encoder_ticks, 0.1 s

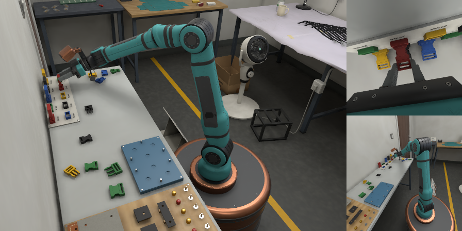R joints 73 12 106 88 45 -109, 446 -734 922, 85 -39 -34, 41 91 0, 33. Base. Camera 1007 482 1632, -61 -51 -60, -66 75 4
2882,2181,3249,3054,2560,808,33,0,0,2048

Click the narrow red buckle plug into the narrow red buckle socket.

2882,2182,3251,3056,2560,804,47,0,0,2048
